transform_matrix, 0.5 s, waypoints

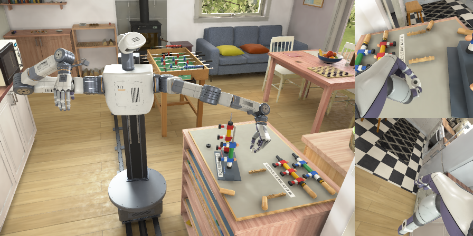R 360 -270 355, 0 0 -100, 100 0 0, 96, tips 15 -12 123, 21 106 124, 4 106 125, -13 107 122, -28 104 102. L 451 672 79, 10 -43 -90, -94 -34 5, 7, tips 15 -31 124, 15 -62 125, 7 -44 65, -10 -41 58, -21 -41 52. Base. Camera 1567 101 932, -86 11 -49, 12 99 2
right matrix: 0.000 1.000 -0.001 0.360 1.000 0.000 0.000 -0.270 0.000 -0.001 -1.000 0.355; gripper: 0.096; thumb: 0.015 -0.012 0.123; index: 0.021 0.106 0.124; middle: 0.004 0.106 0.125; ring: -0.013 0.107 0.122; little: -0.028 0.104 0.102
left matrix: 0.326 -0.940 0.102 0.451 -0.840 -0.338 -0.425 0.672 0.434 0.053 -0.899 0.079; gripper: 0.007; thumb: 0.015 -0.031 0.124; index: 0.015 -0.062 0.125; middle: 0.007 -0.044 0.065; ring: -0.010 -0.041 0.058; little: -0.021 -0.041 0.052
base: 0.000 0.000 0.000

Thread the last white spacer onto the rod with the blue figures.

right matrix: 0.000 1.000 0.000 0.360 1.000 0.000 0.001 -0.270 0.001 0.000 -1.000 0.355
left matrix: 0.507 -0.847 0.161 0.404 -0.730 -0.521 -0.441 0.709 0.458 0.106 -0.883 0.160; gripper: 0.000; thumb: 0.015 -0.038 0.122; index: 0.016 -0.056 0.124; ring: -0.011 -0.042 0.057
